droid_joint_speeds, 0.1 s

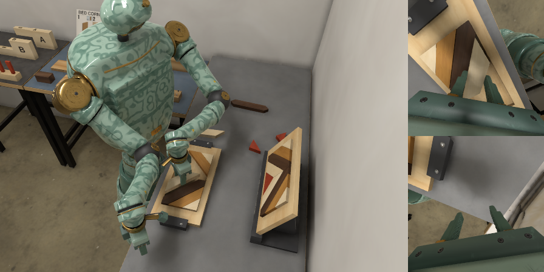R joints 45 -21 48 104 71 150 -1, 426 -363 95, -1 0 -100, 89 -45 -1, 60. L joints 60 0 -82 93 97 -122 20, 340 -77 65, 0 0 -100, -94 34 0, 38. Torso joints 393. Base. Camera 867 -592 1063, -43 54 -72, 78 62 0

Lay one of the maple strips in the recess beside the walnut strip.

[0.00, 0.00, 0.00, -0.01, 0.00, 0.00, 0.00, 0.45, -0.01, -0.01, 0.00, -0.02, -0.02, 0.01, -0.01, 0.71, 0.000, 0.000, 0.000, 0.00]
